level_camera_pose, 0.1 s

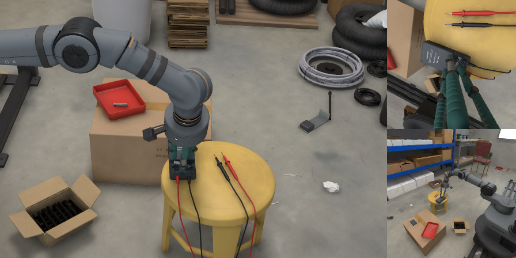R 22 932 1056, -2 94 33, 90 16 -41, 33. Base. Camera 1243, 3 62 78, 100 -5 0
R505733514498594533590516459033 B500500500

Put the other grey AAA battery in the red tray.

R505734514498594533590516459024
